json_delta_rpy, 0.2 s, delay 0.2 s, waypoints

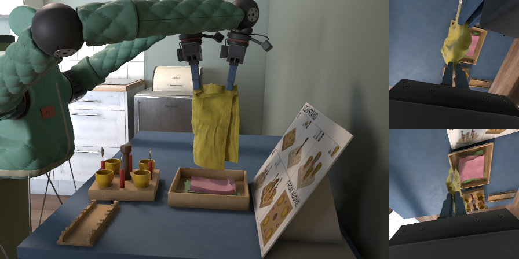R 857 -176 306, -16 2 -99, 13 -99 -4, 7. L 761 -187 306, 16 -7 -98, 13 -99 9, 8. Base. Camera 994 -1276 419, -21 95 -22, 98 22 2

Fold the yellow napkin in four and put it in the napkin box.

{"right": {"position": {"x": 10.8, "y": -48.8, "z": 0.0}, "rotation": {"roll": -2.3, "pitch": -1.0, "yaw": -0.1}, "grip": 0.04}, "left": {"position": {"x": 10.8, "y": -48.8, "z": 0.0}, "rotation": {"roll": 0.4, "pitch": -0.1, "yaw": 0.0}, "grip": 0.06}, "base": {"forward": 0.2, "left": -0.7, "turn_left": 0.0}}
